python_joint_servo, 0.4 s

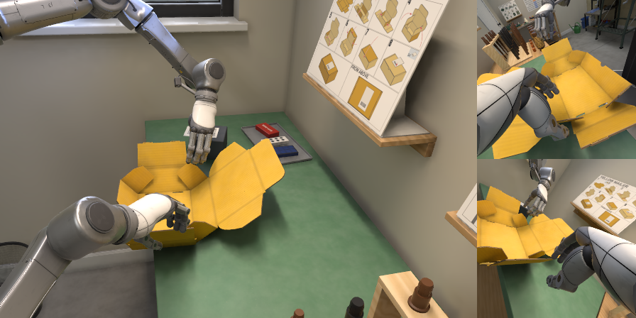R joints 16 66 -45 140 15 -41 46, 504 -178 953, 30 24 -93, 72 58 38, 35, tips 14 25 134, 25 76 135, 6 77 135, -11 77 131. L joints 98 42 -144 69 9 61 70, 631 177 933, -25 4 -97, 14 99 0, 72, tips 11 -7 134, 25 -95 135, 6 -95 136, -11 -95 131. Torso joints 751. Base. Camera 446 -803 1495, 28 82 -51, 95 -30 3
right.servo_j([0.276, 1.150, -0.792, 2.438, 0.269, -0.712, 0.805])
right.gripper.move(0.035)
right.move_thumb(0.014, 0.025, 0.134)
right.move_index(0.025, 0.076, 0.135)
right.move_middle(0.006, 0.077, 0.135)
right.move_ring(-0.011, 0.077, 0.131)
left.servo_j([1.711, 0.728, -2.512, 1.212, 0.156, 1.071, 1.223])
left.gripper.move(0.072)
left.move_thumb(0.011, -0.007, 0.134)
left.move_index(0.025, -0.095, 0.135)
left.move_middle(0.006, -0.095, 0.136)
left.move_ring(-0.011, -0.095, 0.131)
torso.move(0.751)
base.move(0.000, 0.000, 0.000)

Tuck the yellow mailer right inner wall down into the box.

right.servo_j([0.255, 1.126, -0.796, 2.417, 0.241, -0.705, 0.800])
right.move_index(0.024, 0.076, 0.135)
left.servo_j([1.658, 0.740, -2.438, 1.182, 0.083, 1.066, 1.260])
left.gripper.move(0.044)
left.move_thumb(0.014, -0.020, 0.134)
left.move_index(0.025, -0.078, 0.135)
left.move_middle(0.006, -0.079, 0.136)
left.move_ring(-0.011, -0.078, 0.131)
